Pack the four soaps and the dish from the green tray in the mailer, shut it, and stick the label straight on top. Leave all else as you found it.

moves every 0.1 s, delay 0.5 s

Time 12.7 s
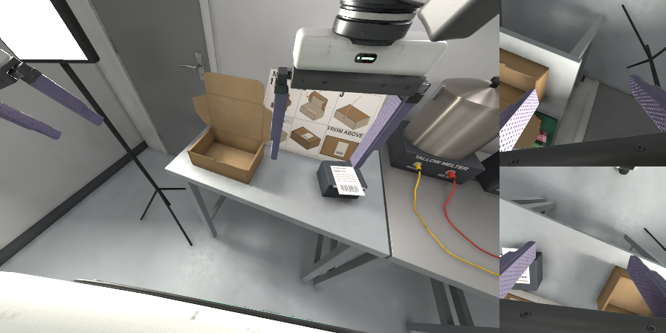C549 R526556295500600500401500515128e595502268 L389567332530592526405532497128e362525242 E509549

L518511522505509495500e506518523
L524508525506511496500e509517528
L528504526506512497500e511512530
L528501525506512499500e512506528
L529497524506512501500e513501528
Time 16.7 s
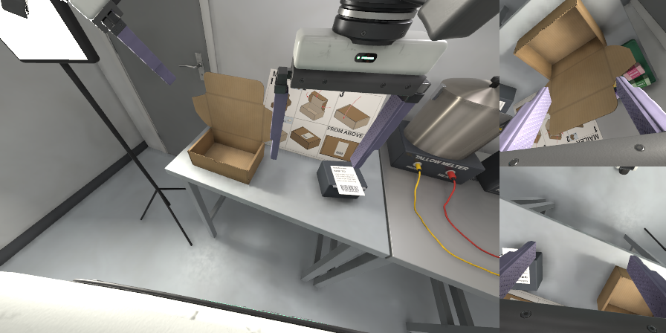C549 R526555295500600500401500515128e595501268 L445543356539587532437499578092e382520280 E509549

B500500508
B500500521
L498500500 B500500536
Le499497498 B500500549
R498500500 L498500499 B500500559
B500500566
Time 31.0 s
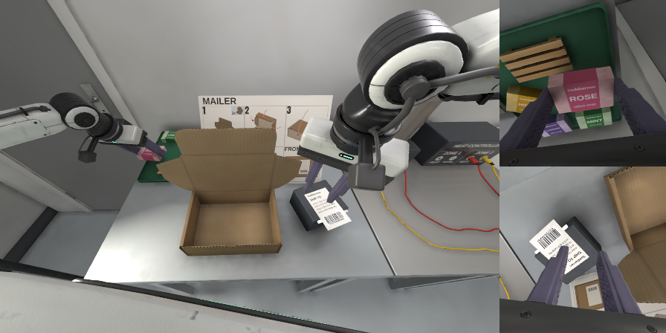C549 R536582294507599512412500548040e602501263 L406610353506590544401500513081e367539261 E509549

Re499497499 L498493457500518500500e499505459
L501494458500518500500
L505496459499518499500
L511498461499518500500
L518497465499518500500
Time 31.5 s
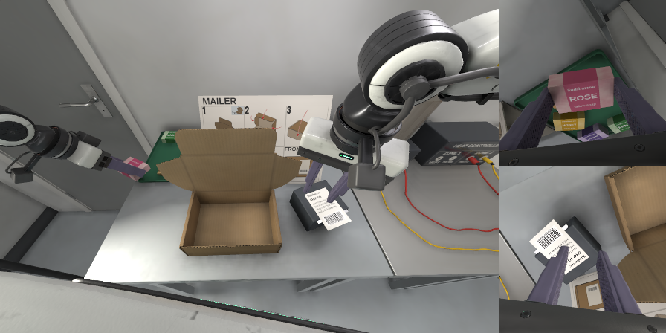C549 R536581294507599512412500548040e602501262 L402604328521590538413500549081e360538232 E509549

L525498469499518500500
L531499475500518499500
L535500480500519499500e500503508
L538500485499519500500e497503519
L540499490500518500500
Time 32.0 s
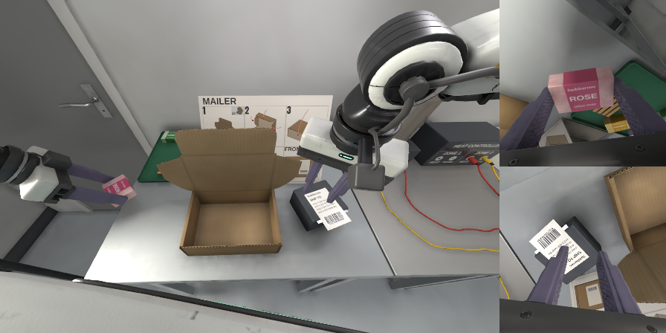C549 R536582294507599512412500548040e602501262 L407602306533590529434499575081e361539215 E509549

L542500493500517500500
L543499495500517499500
L543499497500518499500
L544499499500516500500
L546500500500511500500
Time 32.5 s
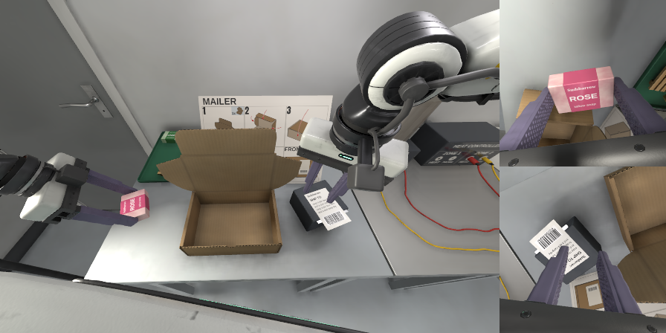C549 R536582294507599512412500548040e601501262 L427602296541590516465500594081e360540221 E509549

L549500500500506499500
L551499499500503499500
Re500500500 L552499500e524495554
L552499502e529493554
L551499503e536494552
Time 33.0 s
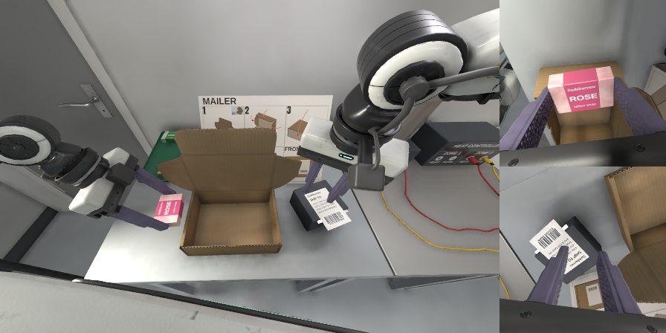C549 R536582294507599512412500548040e601501262 L449602294543590503492500600081e361538241 E509549

L551499502
L545499502
L534499501
L520499501
L508499501
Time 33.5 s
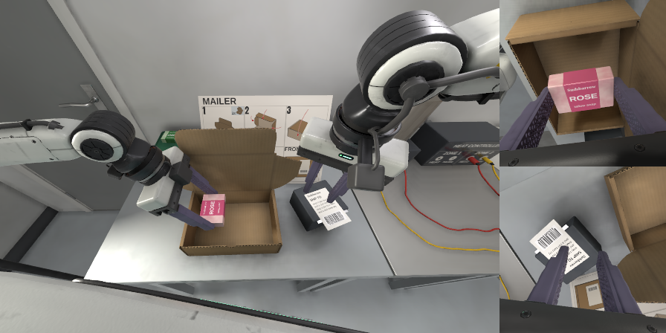C549 R536582294507599512412500548040e601500262 L480602294543590501496501600081e377535278 E509549

L501500501
hold
hold
hold
L500510500
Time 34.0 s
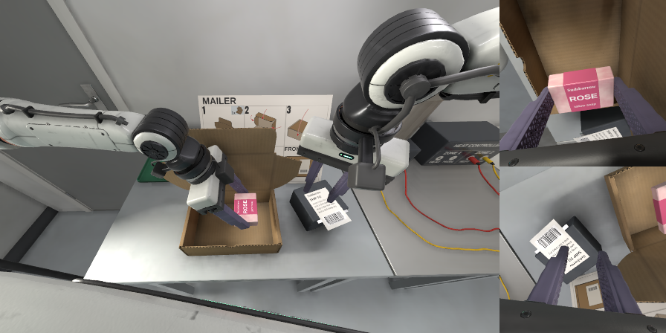C549 R536581294507599512412500548040e601500262 L495602295543590501496500600081e391535291 E509549

L500522500
L500532500
L500536500e501516501
L499536500e503515501
L499531500
L500521500
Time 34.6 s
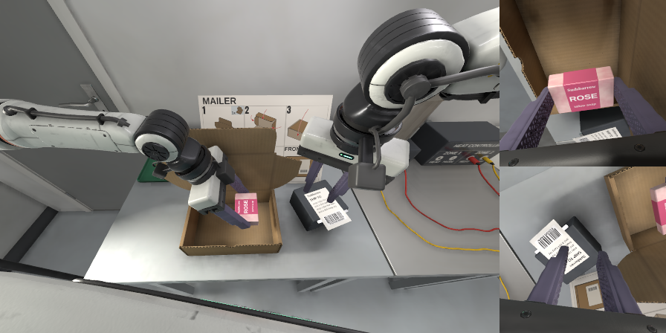C549 R536581294507599512412500548040e601500262 L496605295544590501496500600081e391537291 E509549

L500512501
hold
hold
hold
L500500500
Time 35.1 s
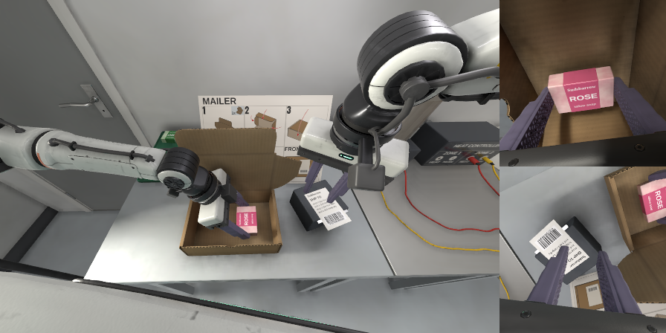C549 R536582294507599512412500548040e601500262 L495623295544590501496501600081e393546292 E509549

L500500500500500500515
hold
hold
hold
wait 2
L500498500
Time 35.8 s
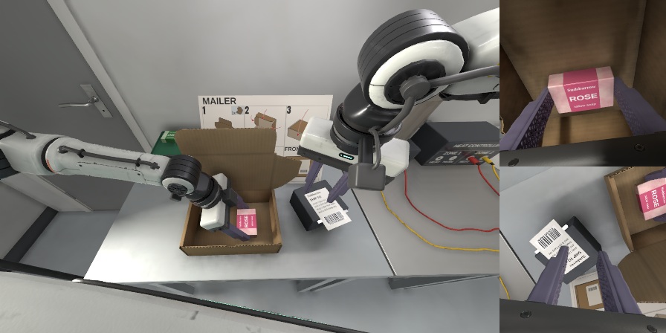C549 R536582294507599512412500548040e601500262 L495625295544590501496500600081e393546292 E509549

L500486500
L500471500
L499460500
L496455500
L484463498e483479486
L471477497
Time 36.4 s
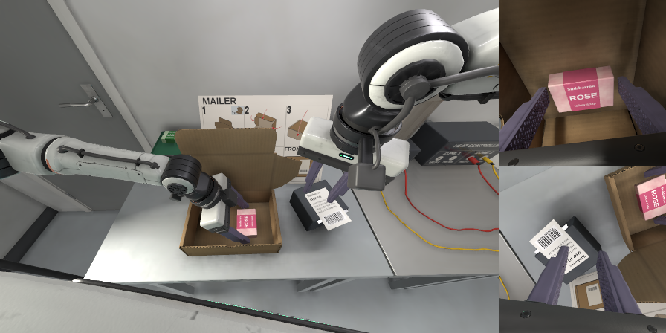C549 R536582294507599512412500548040e601501262 L495624295544590501496501600096e392545292 E509549

L459489497
L451497497
L448500497
L447501496
L447501496
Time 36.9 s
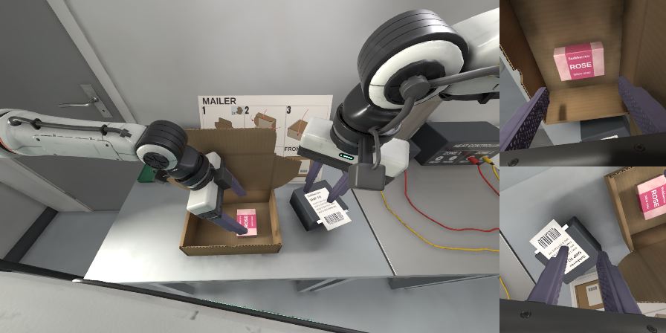C549 R536582294507599512412500548040e601501262 L492605295544590502496500600096e388536288 E509549

L447501496
L447501496500498501500
L447501497500495501500
L447501499499492501500e497505447
L448501501499490500500e500507453
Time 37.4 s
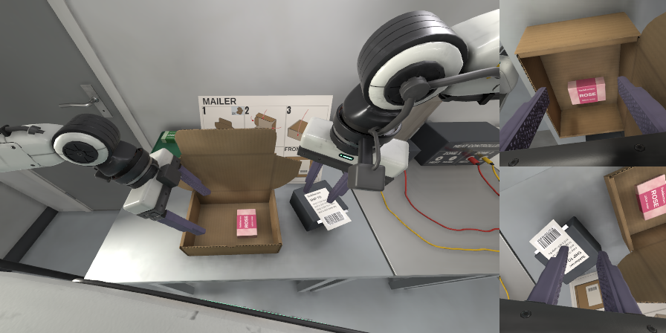C549 R536582294507599512412500548040e602501262 L463602293544590502496500600096e364538255 E509549

L449501505500488500500e503505461
L451501511500486501500e503502471
L460501524500485501500e501501493
L470502537499485501500
L485503546499485501500
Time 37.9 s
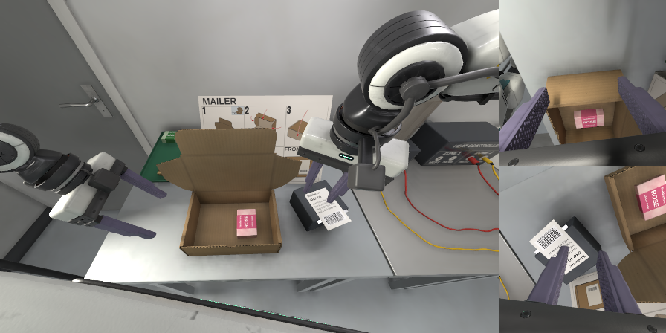C549 R536582294507599512412500548040e602501262 L434602292544590506487500599096e360540224 E509549

L499503551500485501500
L510504552501485501500
L516505551501485501500
L519505551501486500500
L520506551501486500500
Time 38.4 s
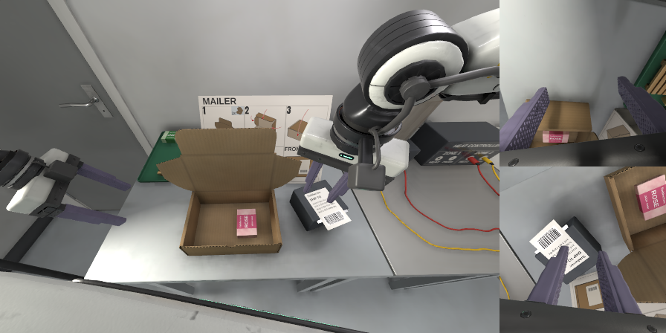C549 R536582294507599512412500548040e602501262 L413603302542590516464501593096e360540220 E509549

L521507550501486501500
L522507550501486501500e517498548
L522507550501486500500e520497547
L521507547501486500500e522499543
L517507537501489500500e520501533
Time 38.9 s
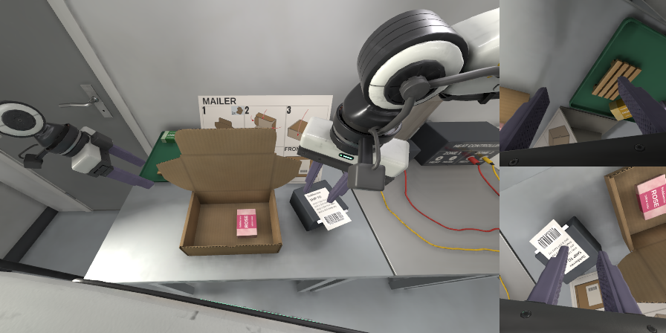C549 R536582294507599512412500548040e601500262 L419606332535590527438501578096e363538250 E509549

L512504527501492500500e515500523
L507501514
hold
hold
L500501500
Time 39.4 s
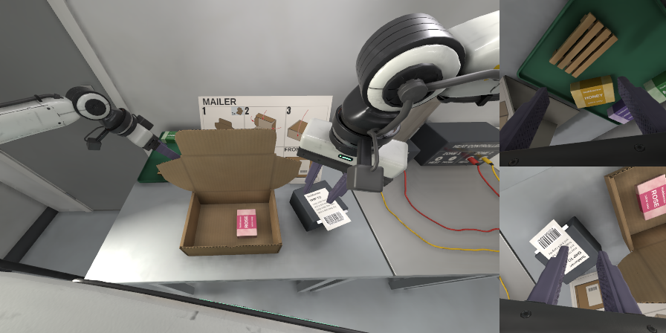C549 R536582294507599512412500548040e601501262 L430610358526590534420501560096e374538273 E509549

L500502501
L503511504
L505521508
L506527511
L507527511
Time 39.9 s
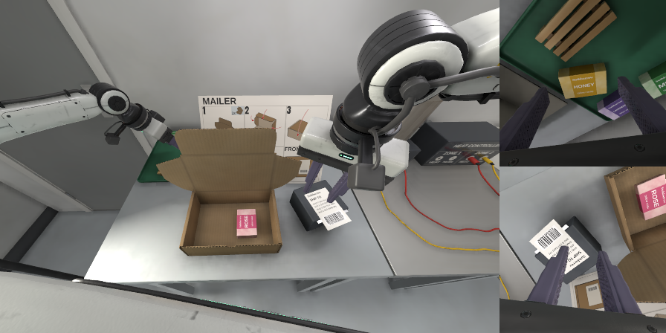C549 R536582294507599512412500548040e601501262 L432611363524590536417500556096e376538276 E509549

L506522508
L504515506
L502507503
hold
hold
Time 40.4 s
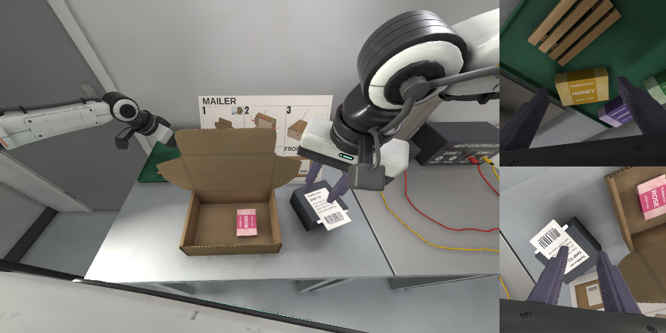C549 R536582294507599512412500548040e601501262 L434620367525590536417500556096e380542281 E509549

hold
L500500500500500500480
hold
hold
hold
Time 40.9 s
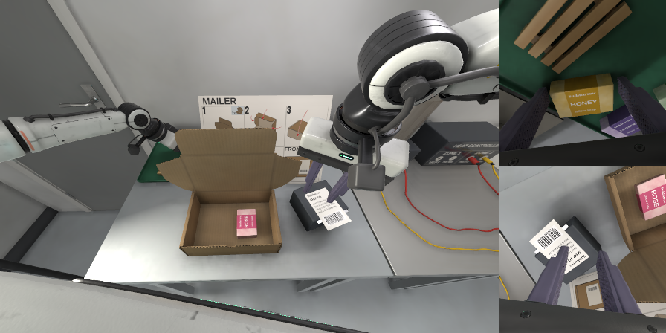C549 R536582294507599512412500548040e601501262 L436626369524590536417500556096e382543283 E509549

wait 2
L500498500500500500492
L499488498
L497477494
L492472485500503500500e485487484
L488473474500508500500e480488477
L485478463500512500500e475492468
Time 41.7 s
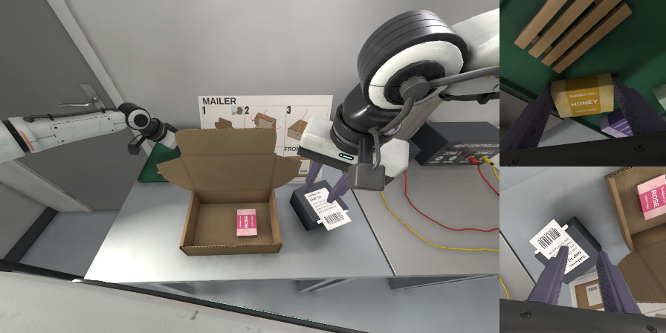C549 R536582294507599512412500548040e601501262 L436626369524590536417500556081e382543283 E509549

L482484455500516500500
L481487452499518499500
L481487451499518499500
L481488451499518500500
L481489450499518500500
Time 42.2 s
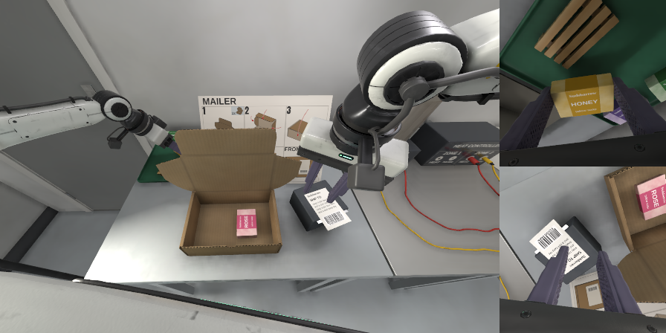C549 R536582294507599512412500548040e601501262 L431612358528590534423499564081e373538272 E509549

L482491449499518500500
L483492448500518500500
L487493448500519500500
L494495449499519500500e499503465
L505497452499519500500e500503473
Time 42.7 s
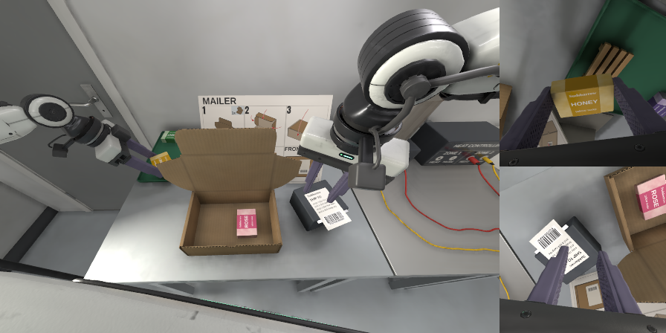C549 R536582294507599512412500548040e602501262 L420605331537590523449500586081e362538248 E509549

L516498457499518499500e501503482
L530499468499513500500
L542499481499508500500
L549500490499505500500
L552500496
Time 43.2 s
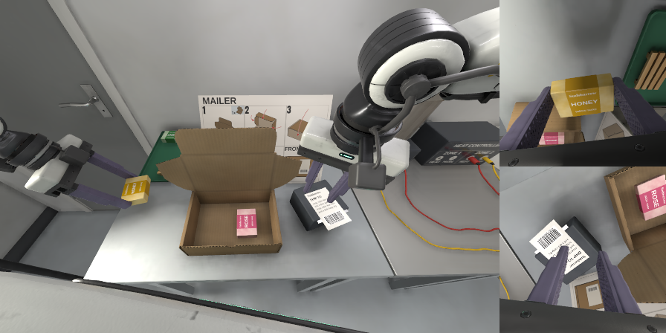C549 R536581294507599512412500548040e602500262 L416602304543590509481499598081e360539227 E509549

L552499499500501499500
L553499501
L553499502
L553499503
Re500500500 L553499503e524495555
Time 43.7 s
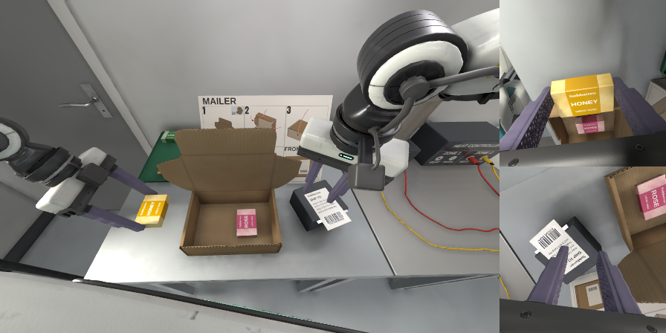C549 R536582294507599512412500548040e601501262 L438602293543590501496500600081e360538236 E509549

L553499502e529494555
L553499503e535494553
L551500502
L540499502
L528499501
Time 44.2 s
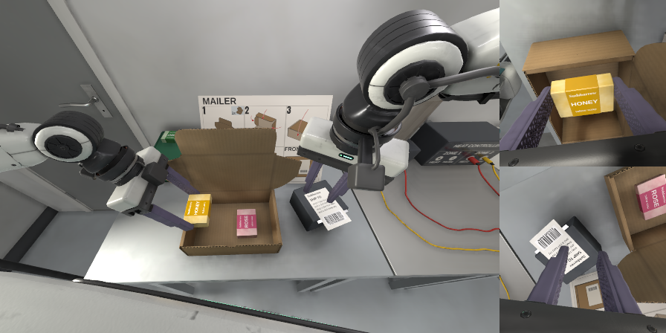C549 R536582294507599512412500548040e601500262 L468602294543590501496501600081e369537265 E509549

L514499502
hold
hold
hold
L500500500
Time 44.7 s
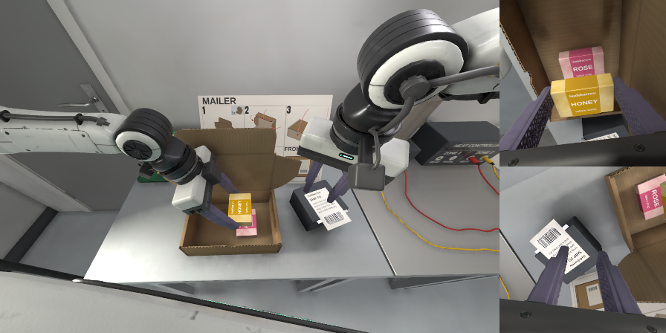C549 R536582294507599512412500548040e601500262 L491602295543590501496501600081e387535288 E509549

hold
L500507500
L500518500
L500529500
L500535500
L500531500e501512501
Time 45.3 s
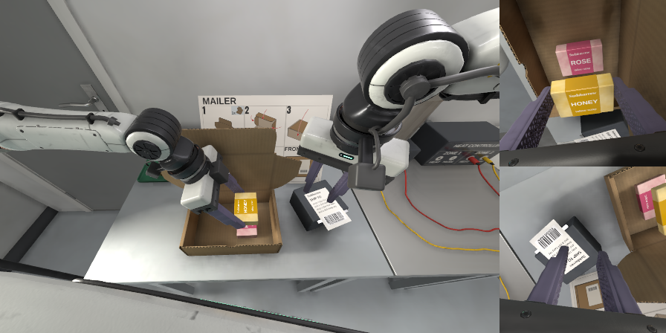C549 R536582294507599512412500548040e601500262 L492602295544590501496501600081e388535289 E509549

L499520500
L499509500
L500503499
hold
hold
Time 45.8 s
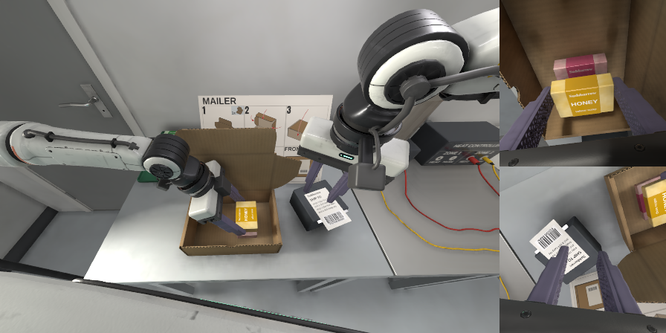C549 R536582294507599512412500548040e601500262 L493615295544590501496501600081e389541289 E509549

hold
L500500500500500500510
hold
hold
hold
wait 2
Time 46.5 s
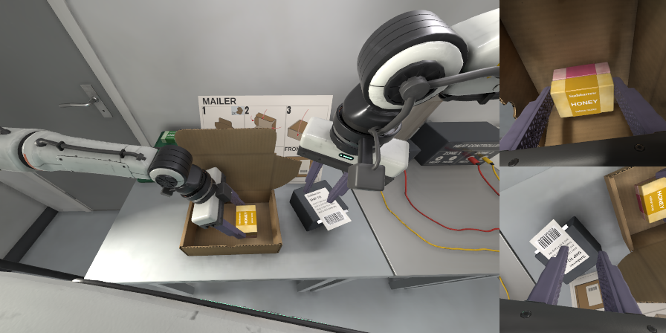C549 R536582294507599512412500548040e601501262 L492620295544590501496501600081e389543289 E509549

L500492500
L500478500
L496467500
L489463500
L477471498
L462485497
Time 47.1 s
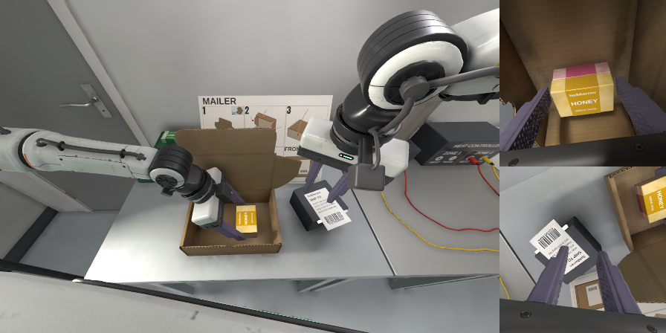C549 R536582294507599512412500548040e601501262 L492619295544590501496501600091e389543289 E509549

L452495497
L447499497
L446500497500500500500
L446501497500499500500
L446501497500497501500
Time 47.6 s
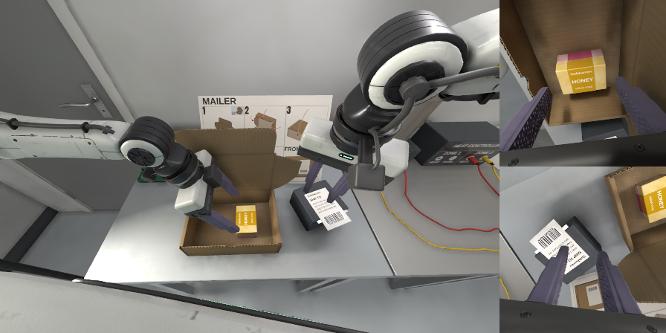C549 R536582294507599512412500548040e601501262 L485603294544590502496500600091e379536279 E509549

L446501499500494501500
L446501500499491501500e493503444
L446501502499488500500e498505446
L446500505500485500500e502505453
L447500508500483501500e504503463
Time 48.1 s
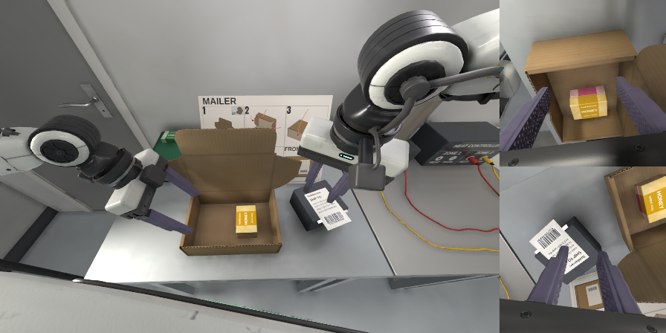C549 R536582294507599512412500548040e602501262 L456602293544590503495500600091e362538246 E509549

L449501515499482501500e503503476
L452501523499481501500
L459500532500481501500
L469500541500482501500
L479501548500482501500
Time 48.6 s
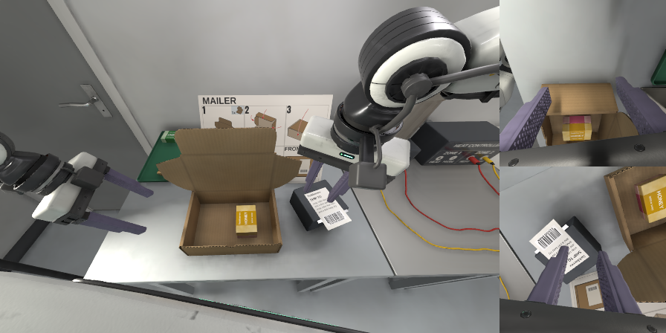C549 R536582294507599512412500548040e602501262 L426602294543589512473500596091e361540218 E509549

L488501553500481501500
L495501555501481501500
L501502556501482501500
L505503556501482500500
L506504556501482500500
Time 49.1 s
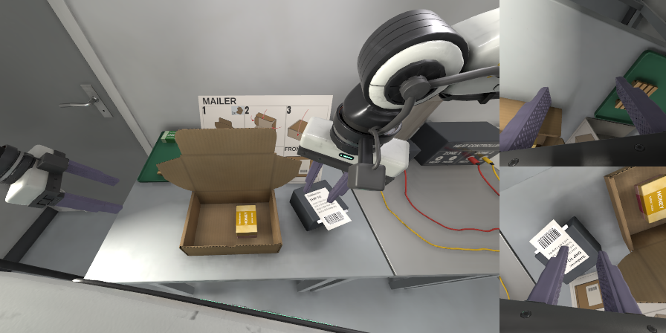C549 R536582294507599512412500548040e602501262 L405602308537590524444501583091e360539220 E509549

L507506555501482501500
Re500500500 L508506555501482501500e517497549
L508506555501482501500
L507506555501482501500
L507509554501482500500
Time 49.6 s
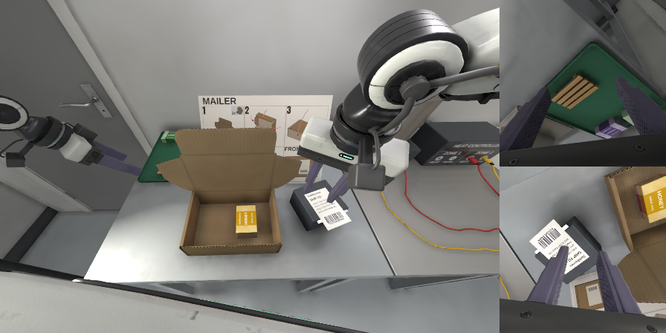C549 R536582294507599512412500548040e601500262 L402604341525590535417501556091e362538248 E509549

L508508554501482500500
L507507547501485501500
L506505535501489501500
L504503522501493500500
L502502509501497500500e508498507
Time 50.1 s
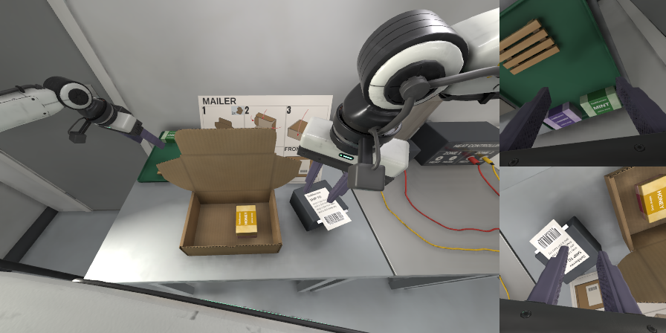C549 R536582294507599513412500548040e601500262 L406608371511590541403501525091e375538275 E509549

hold
hold
hold
L500507504
L500514508
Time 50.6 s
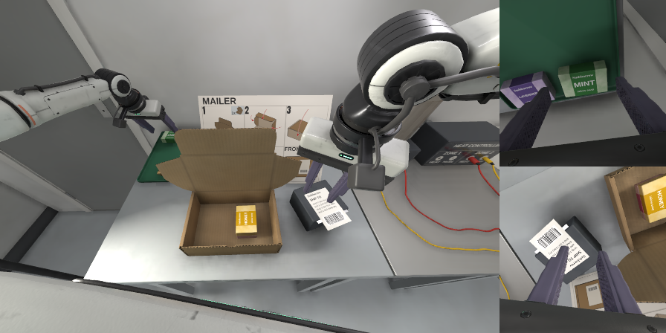C549 R536582294507599512412500548040e601500262 L408611390502590543400501504091e388539289 E509549

L501520511
L501522511
L501521510
L501518509
L500514507
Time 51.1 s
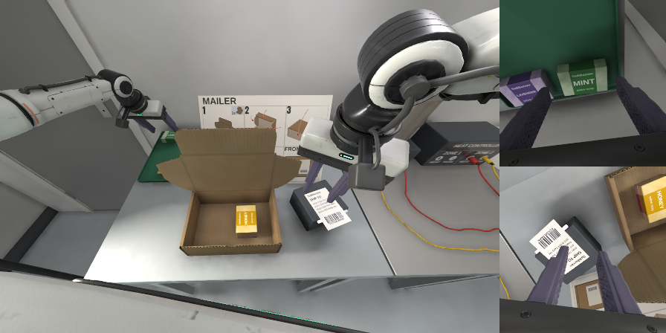C549 R536582294507599512412500548040e601500262 L408612391502590544400500504091e389539289 E509549

L500510505
L500505503
hold
hold
hold
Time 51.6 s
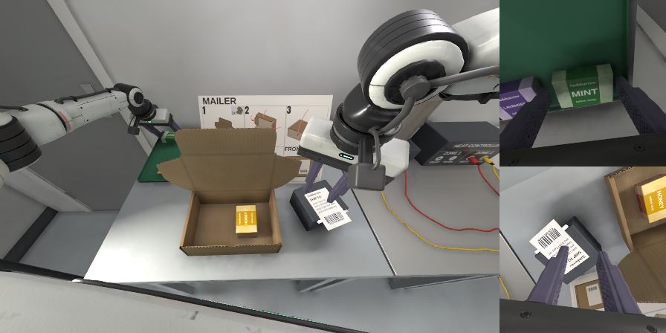C549 R536582294507599512412500548040e601500262 L409624396502590543400500504091e398547295 E509549

L500499500500500500485
hold
L500500500
hold
hold
hold
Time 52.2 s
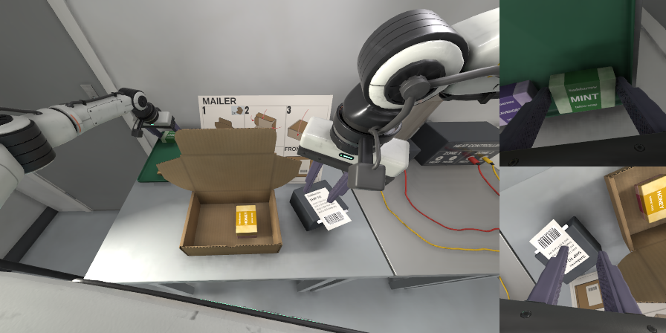C549 R536582294507599512412500548040e601500262 L409626397502590544400500504091e399548295 E509549

L501498499
L500489497500500500492
L499478494
L498473484500503500500
L498472474500506500500e468480478
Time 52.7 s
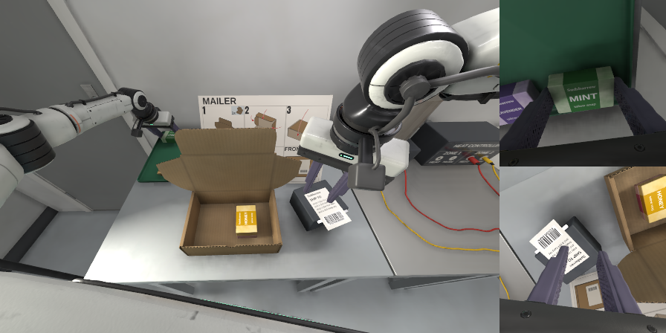C549 R536582294507599512412500548040e601500262 L409626398502590544400500504081e399548295 E509549

L496478463500509500500
L495484454500512499500
L494487450499515499500
L494488449499517500500
L494489449499517500500
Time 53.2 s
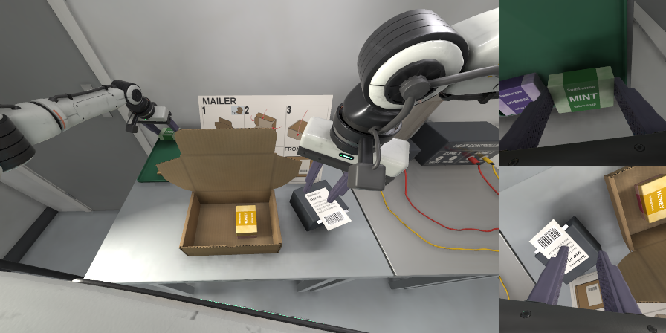C549 R536582294507599512412500548040e601500262 L408616392503590544400500507081e388541289 E509549

L494489449499517499500
L494490448499517499500
L495492448499517500500
L496494448499518500500
L498495447499518499500e490502456
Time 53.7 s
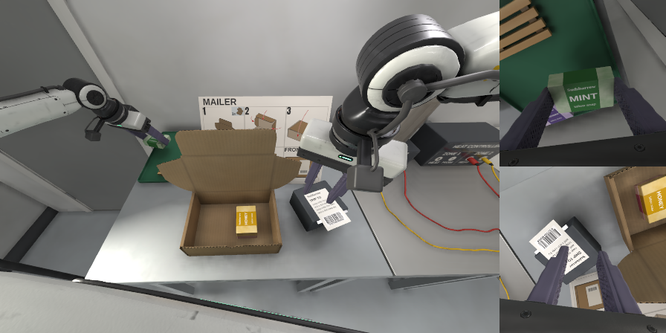C549 R536582294507599512412500548040e602501262 L405609367513590542405499532081e369538266 E509549

L501496447499518499500e493504456
Re500502500 L505497447500518500500e496504459
L512498449500518500500e500503464
L519499452499518500500e500502470
L528500456499518499500e502503479
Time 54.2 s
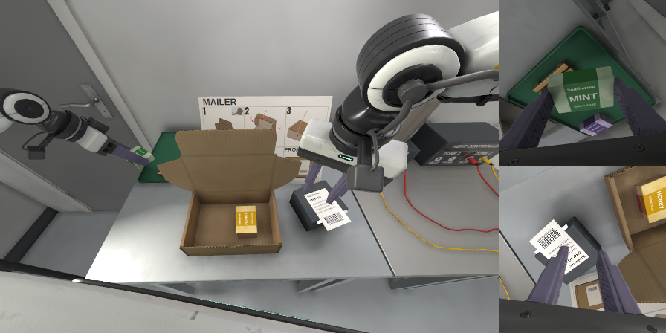C549 R536582294507599512412500548040e601501262 L403604342525590536418499557081e362538246 E509549

L535500461499518499500
L542499469499518500500
L546500476499518500500
L549500482500518499500
L551500487500517499500
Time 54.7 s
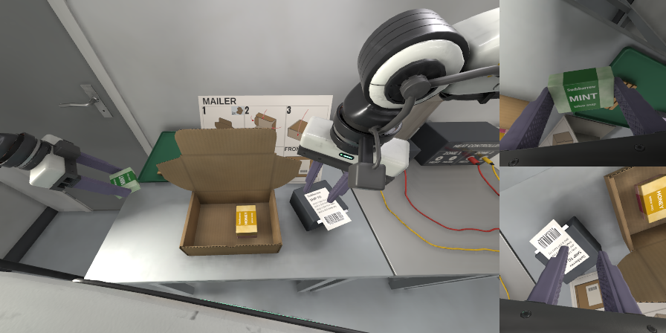C549 R536582294507599512412500548040e602501262 L409602311536590525444499583081e360539222 E509549

L551500491500516500500
L551499494500514499500
L552499496500510499500
L551499497500507499500
Re499500500 L551499499500504499500e521496555
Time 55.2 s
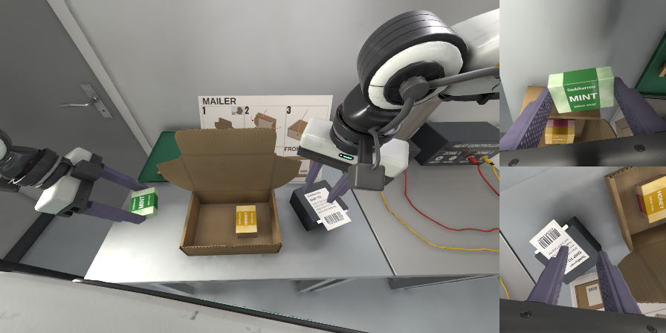C549 R536582294507599512412500548040e602501262 L433602297542590511475500597081e360538231 E509549

L549500501
L539499501
L527499500
L514499501
hold
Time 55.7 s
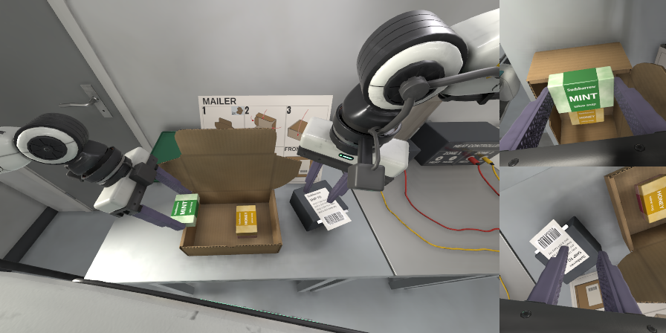C549 R536582294507599512412500548040e601501262 L462602294544590502495500600081e367537261 E509549

hold
hold
hold
hold
L500511500
